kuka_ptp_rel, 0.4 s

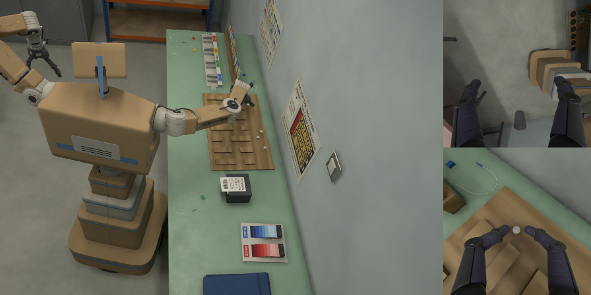R joints 70 50 -69 51 -47 -30 -162, 584 -592 44, 51 -35 -79, -57 -82 0, 25, tips 0 -21 146, 0 20 146. L joints -8 131 19 124 -68 35 -128, 290 413 234, 0 0 -100, 0 -100 0, 126, tips 0 75 146, 0 -74 147. Torso joints 448. Base. Camera -938 -458 1528, 62 -2 -79, 16 -98 15

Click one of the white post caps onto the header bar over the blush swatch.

R: PTP_REL {A1 -0.53, A2 -0.92, A3 -0.52, A4 -1.84, A5 1.53, A6 0.84, A7 -0.83}
R: GRIP(25.3)
R: SET_thumb({thumb_x 0.0, thumb_y -5.6, thumb_z 2.6})
R: SET_index({index_x 0.0, index_y 10.4, index_z 3.6})
